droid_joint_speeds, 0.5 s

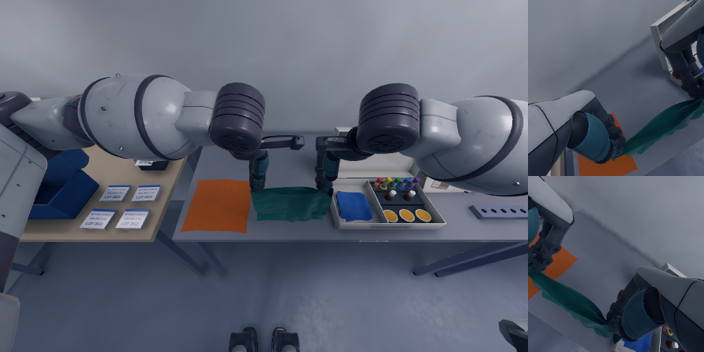R joints 81 61 -67 143 66 -95 74, 442 -172 268, -24 -1 -97, 97 4 -24, 0, tips 21 48 154, 32 60 154, 5 60 154. L joints 95 38 -83 138 66 -98 95, 443 17 269, -24 1 -97, -97 3 24, 0, tips 21 -50 153, 31 -60 154, 6 -61 155. Torso joints 546. Base. Head 0 50. Camera 135 0 671, 64 0 -77, 0 -100 0

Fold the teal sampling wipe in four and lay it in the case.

[-0.05, -0.01, -0.06, -0.03, -0.13, 0.05, -0.03, 1.00, 0.000, 0.000, 0.000, 0.000, 0.000, 0.000, 0.000, 0.000, 0.000, -0.06, 0.01, -0.05, -0.02, -0.12, 0.04, -0.03, 1.00, 0.000, 0.000, 0.000, 0.000, 0.000, 0.000, 0.000, 0.000, 0.000, 0.000, 0.000, 0.000, 0.000, 0.00, 0.00]
